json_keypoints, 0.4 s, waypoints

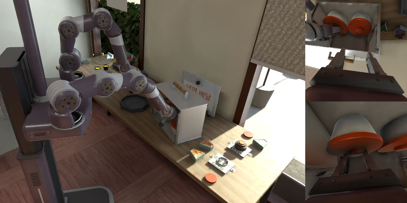R 671 70 99, 69 30 -66, -40 92 0, 45. L 506 207 269, 76 3 -65, -4 100 0, 64. Base. Camera 202 -1006 946, 21 82 -53, 97 -22 5
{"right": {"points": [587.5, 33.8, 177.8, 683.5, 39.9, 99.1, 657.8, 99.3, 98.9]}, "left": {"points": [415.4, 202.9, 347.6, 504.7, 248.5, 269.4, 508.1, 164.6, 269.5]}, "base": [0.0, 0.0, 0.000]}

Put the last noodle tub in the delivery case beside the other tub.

{"right": {"points": [577.0, 29.4, 182.5, 677.2, 25.9, 103.9, 643.0, 104.7, 103.7]}, "left": {"points": [402.8, 175.9, 319.0, 484.6, 214.3, 229.6, 481.4, 130.4, 230.0]}, "base": [0.2, -0.1, 0.000]}
